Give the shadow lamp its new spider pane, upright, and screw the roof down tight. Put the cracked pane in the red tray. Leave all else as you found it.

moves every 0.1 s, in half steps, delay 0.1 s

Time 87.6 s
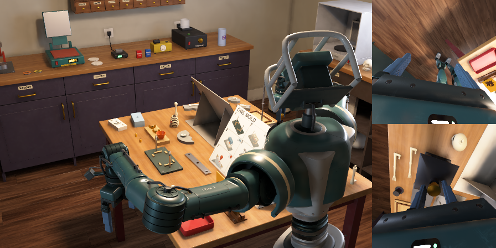C526 R610713705501600500435500424039e650661641 L450699501500600501544500590110e487640435

R500500500502612500500
R500500500502612500500
R500502500502610500500
R500500500502610500500
R500500500502610500500e502494500
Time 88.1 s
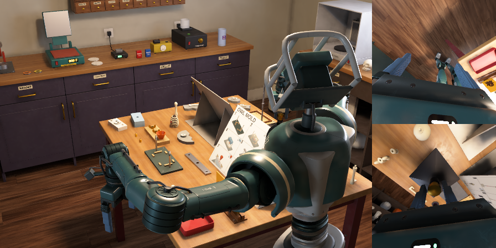C526 R610713705500600500402500518039e651661641 L450699501500600501544500590110e487640435

R500500500502612500500
R500500500502610500500
R500502500502610500500
R500500500502610500500
R500500500502612500500
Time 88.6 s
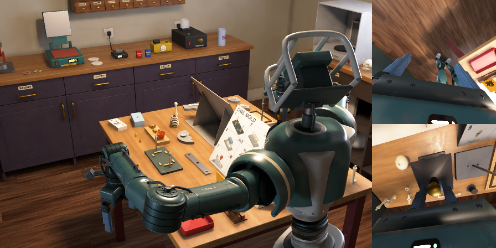C526 R610714705500600500475500597039e651661641 L450699501500600501544500590110e487640435

R500500500502612500500
R500500500502602500500
R500500500502564500500
R500500500500524500500
hold
